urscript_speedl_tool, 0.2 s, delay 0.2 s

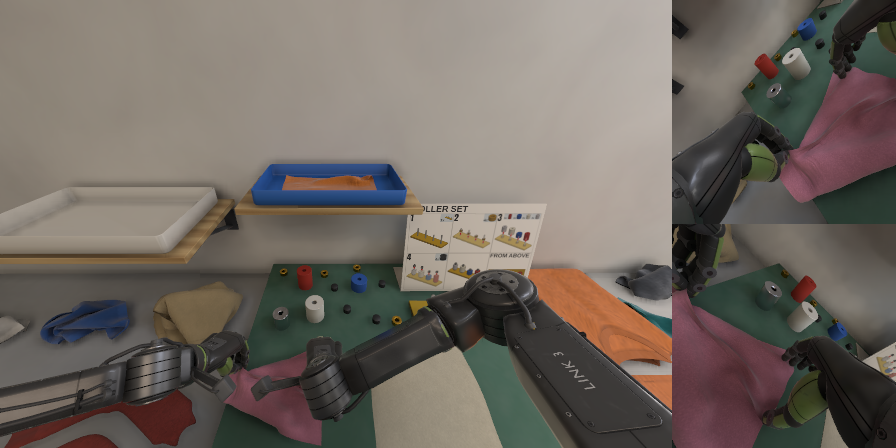R -41 580 280, 0 100 4, -12 -4 99, 77, tips 15 1 125, 21 93 126, 4 93 126, -12 93 122, -27 92 108. L -225 562 280, 1 100 2, -28 2 -96, 0, tips 15 -53 119, 22 -59 126, 4 -56 125, -12 -50 122, -28 -52 109. Base. Head 0 32. Camera 612, 0 52 85, 100 0 0

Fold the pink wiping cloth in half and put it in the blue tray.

speedl(in_tool([0.001, -0.005, 0.018, 0.01, 0.00, 0.02]), a=5) # right
rq_move(38) # right
set_thumb([0.000, 0.000, 0.000]) # right
set_index([0.000, 0.000, 0.000]) # right
set_middle([0.000, 0.000, 0.000]) # right
set_ring([0.000, 0.000, 0.000]) # right
set_little([0.000, 0.000, 0.000]) # right
speedl(in_tool([0.000, 0.000, 0.000, 0.00, 0.00, 0.00]), a=5) # left
rq_move(255) # left
set_thumb([0.000, 0.000, 0.000]) # left
set_index([0.000, 0.000, 0.000]) # left
set_middle([0.000, 0.000, 0.000]) # left
set_ring([0.000, 0.000, 0.000]) # left
set_little([0.000, 0.000, 0.000]) # left
set_base([0.000, 0.000, 0.00])
set_head([0.00, 0.00])
